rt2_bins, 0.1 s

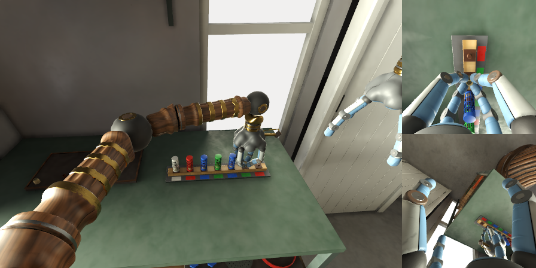R 628 -441 312, 0 0 -100, 0 100 0, 195, tips 0 -110 179, 109 0 179, 0 109 179, -109 0 179. L 732 -123 58, 0 0 -100, -58 -82 0, 13, tips 0 17 178, 15 0 178, 1 -15 179, -17 1 178. Base. Camera 124 5 661, 79 8 -61, 10 -99 0

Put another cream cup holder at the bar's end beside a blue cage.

0 128 128 128 128 128 128 0 128 128 128 128 128 128 128 128 128 128 128 128 128 128 126 128 128 128 255 128 128 128 128 128 128 128 128 128 128 128 128 128 128 128
